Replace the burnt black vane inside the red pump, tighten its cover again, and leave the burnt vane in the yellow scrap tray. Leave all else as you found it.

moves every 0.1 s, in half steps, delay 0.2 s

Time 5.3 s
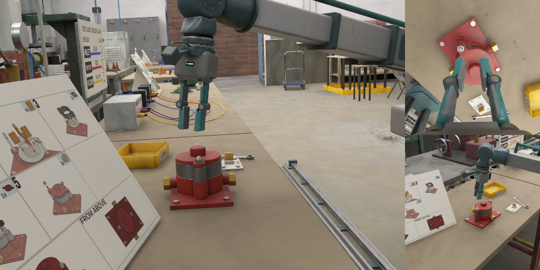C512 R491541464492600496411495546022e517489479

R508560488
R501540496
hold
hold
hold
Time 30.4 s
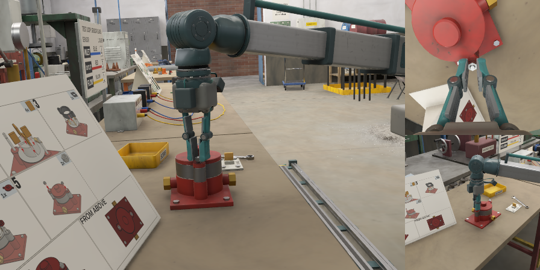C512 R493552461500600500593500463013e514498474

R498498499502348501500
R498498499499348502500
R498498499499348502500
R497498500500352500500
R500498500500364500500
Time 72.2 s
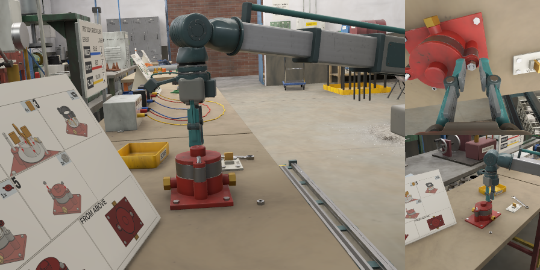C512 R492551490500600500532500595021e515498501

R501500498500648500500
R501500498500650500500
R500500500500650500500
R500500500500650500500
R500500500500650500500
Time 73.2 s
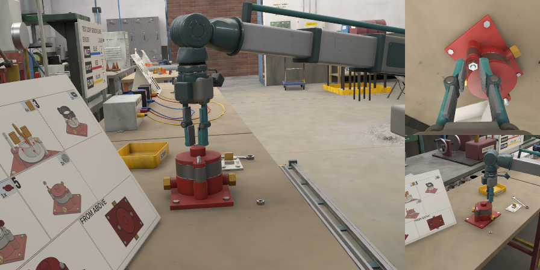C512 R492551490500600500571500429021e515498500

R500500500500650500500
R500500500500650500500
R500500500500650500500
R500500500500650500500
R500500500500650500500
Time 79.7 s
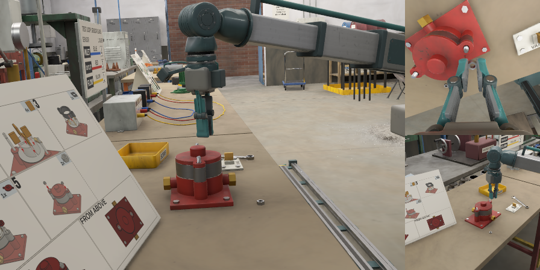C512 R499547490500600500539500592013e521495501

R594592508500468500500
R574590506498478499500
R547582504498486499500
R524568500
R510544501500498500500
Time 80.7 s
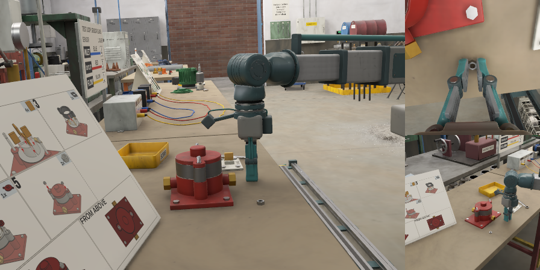C512 R522573492500600500514500599013e544517504

R500502500500500500512
hold
hold
hold
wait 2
R498486499
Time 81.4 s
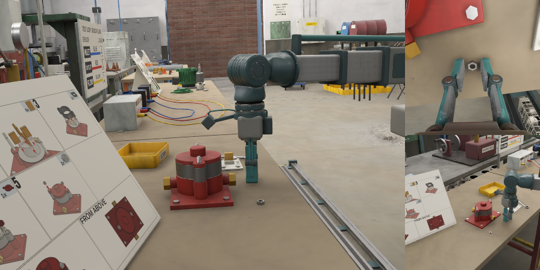C512 R522573492500600500514500599025e544517504

R498466499
R490440494500498503526
R476422487500498506500
R453410472501494514500
R428408458502490525500
R409408447501486535500
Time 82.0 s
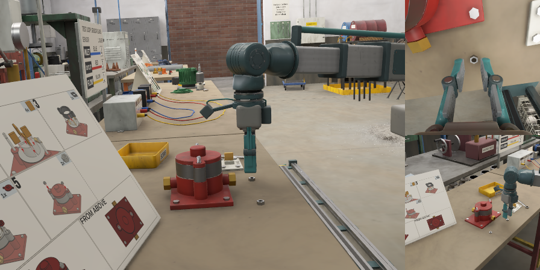C512 R520564491498600500513500599032e542508502

R397410439503484542500
R397420439503484542500
R404442443502486537500
R423476454503490527500
R453512472
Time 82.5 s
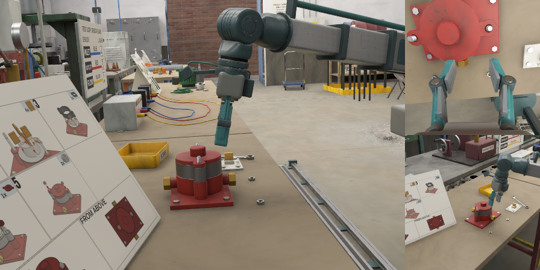C512 R503548481477597500505501600051e538497494

R478538486501496508500
R493548496
R498540499
R500526500
hold
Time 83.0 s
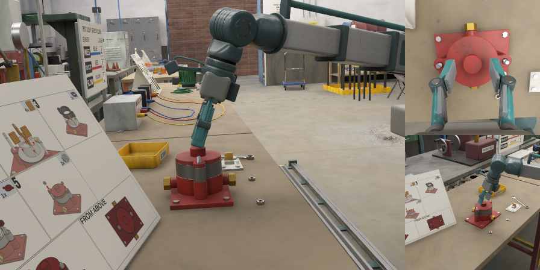C512 R493550475465594500500500600051e534501488

hold
hold
R500500500500500500460
R500500500500500500460
R500500500500500500460
hold
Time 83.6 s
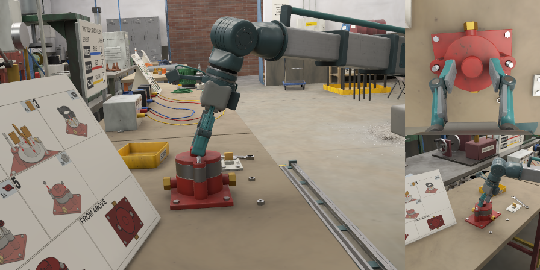C512 R493552475465594500499500600051e534502489

R500500500500500500460
R500500500500500500467
R500498500
R500484500
R500468500
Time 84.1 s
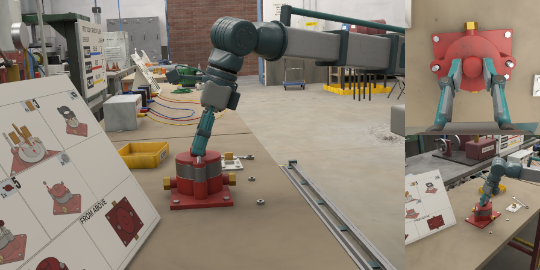C512 R493552475465594500499500600032e534502489

R500450500
R500440500
R500436500
R496438502
R469450508
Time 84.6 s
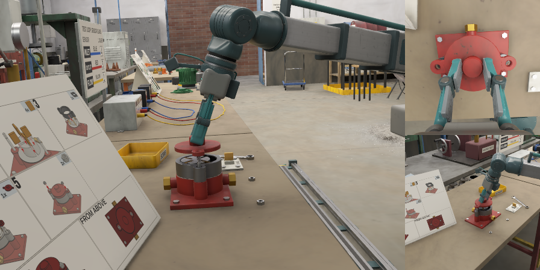C512 R493544475465594500499500600032e534495488

R437474514
R403506519
R383532525
R371550528
R369558529
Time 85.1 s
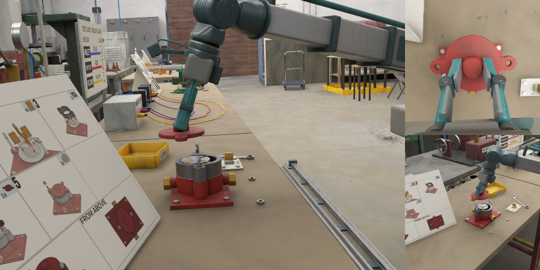C512 R481540478465594500499500600032e522492490

R367560530
R370562527
R381568526
R399572521
R430570516
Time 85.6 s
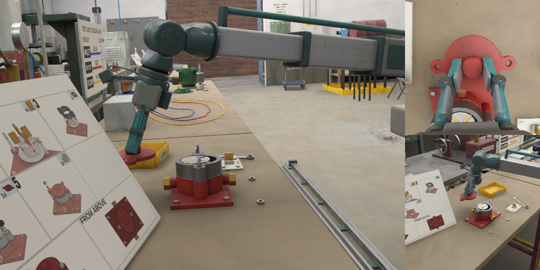C512 R454553483465594500499500600032e497503494

R461562508
R485540505
hold
hold
R502498501
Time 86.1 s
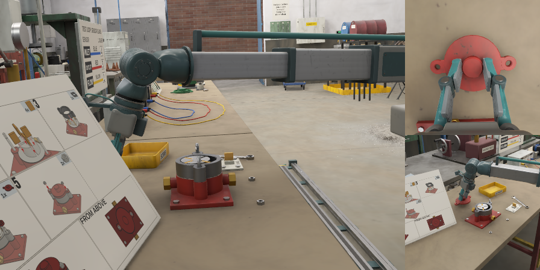C512 R445565485465594500499500600032e488513495

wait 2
R500508500
R500520500
R500526500
R500524500
R502514501
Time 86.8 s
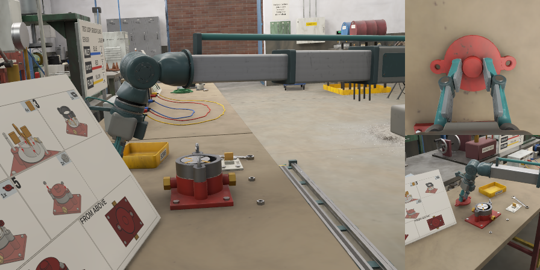C512 R445567485465594500499500600032e488516495

hold
hold
hold
R500502500500500500518
hold
hold
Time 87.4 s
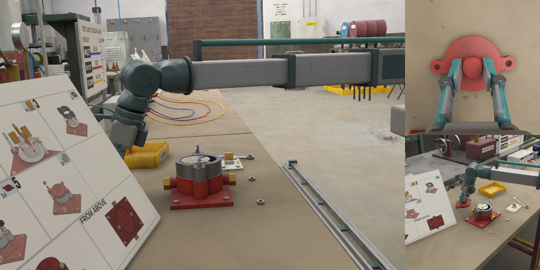C512 R445570485465594500499500600032e488518495

hold
hold
hold
R500488500
R500468500
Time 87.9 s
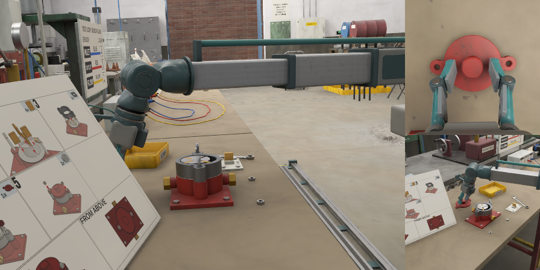C512 R445570485465594500499500600050e488518495

R507444498498504499540
R515426498496510499540
R527426494486534498540
R536440492471570496540
R540460490457602494500
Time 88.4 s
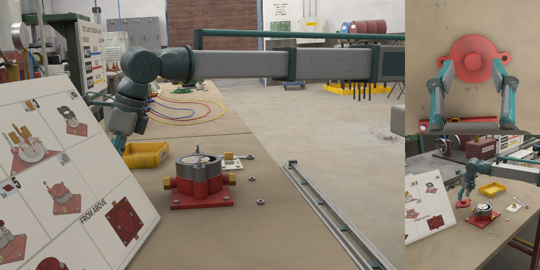C512 R447560485465594499505503600067e490509495

R545474489450620491500
R545482489447628491500
R543486490447630488500
R542488489448632486500
R540488490449632485500
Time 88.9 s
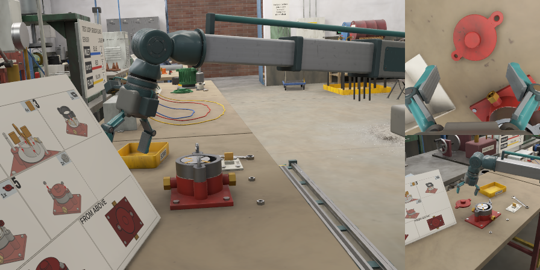C512 R455554483468595495573528562096e496503496

R539488489451632483500
R538490490451632481500
R538490490452632479500
R536492492453634478500
R536490492454634476500
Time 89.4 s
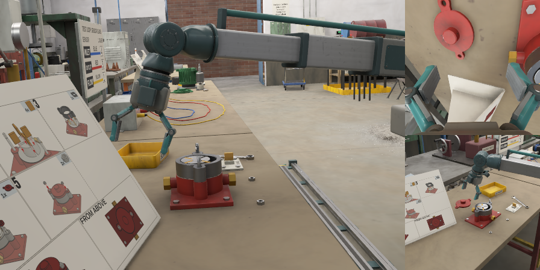C512 R463552481472595489592524470096e502501498

R536490492454634476500
R535490491456632475500
R535490491456632472500
R535490491457632470500
R536490492458632469500
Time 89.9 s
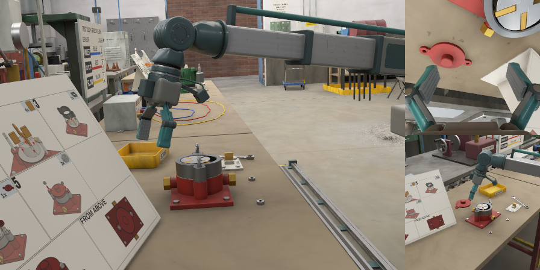C512 R470550479475595483532492406096e507499499

R536490492460632467500
R536490492461632466500
R538490490462634464500
R540490490462634461500
R542488492463632460500
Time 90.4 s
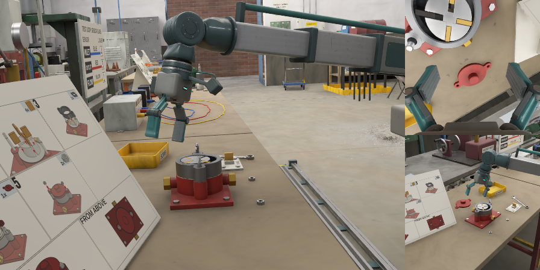C512 R478548478479595478442469424096e512498501

R543488490463632460500
R546490490465632458500
R547492488466630457500
R546506490472614459500
R539530492480586469500
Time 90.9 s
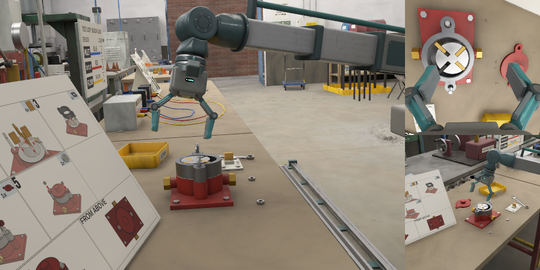C512 R487546476482594472402484508096e519496502

R529550494487554481500
R517562496
R507552498
R501532498
hold
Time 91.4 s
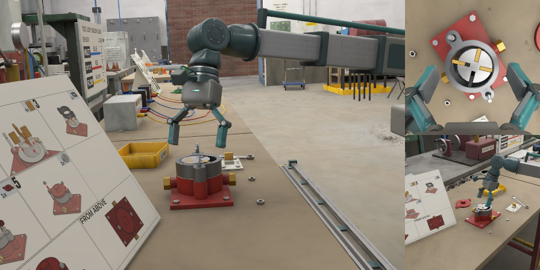C512 R492554474483594470412500547096e524504502

hold
hold
R500502500
R502504501
R503510500
R503512500
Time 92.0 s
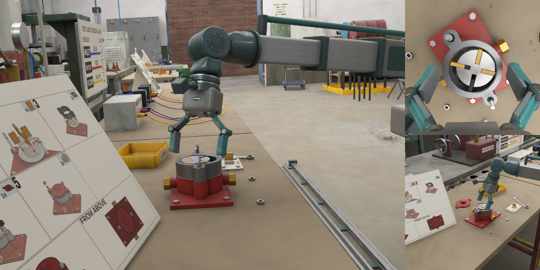C512 R492556474484594470412500547096e524506502

R501514498
R500514500
R500514500
R500514500
R500514500
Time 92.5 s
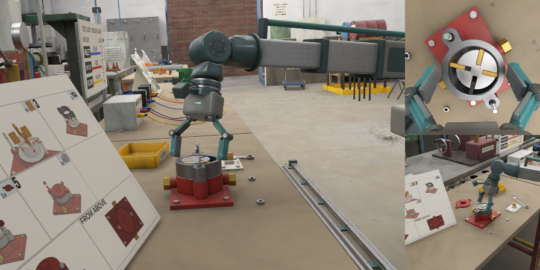C512 R492559474483594470412500547096e524508502

R500516500
R500516500
R500516500
R500514500
R500514500
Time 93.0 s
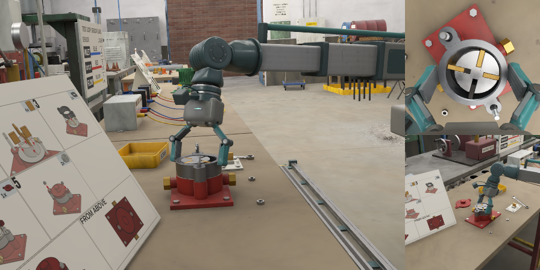C512 R492562474484594470412500547096e524511502

R500512500
R500510500
hold
hold
hold
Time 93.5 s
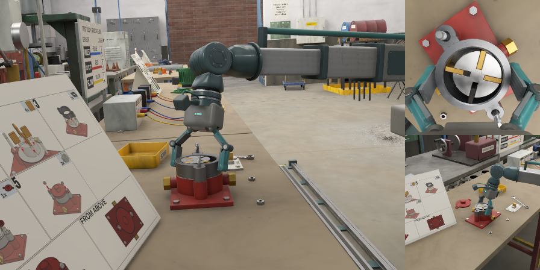C512 R492564474484594470412500547096e524512502

hold
R500500500500500500484
hold
hold
hold
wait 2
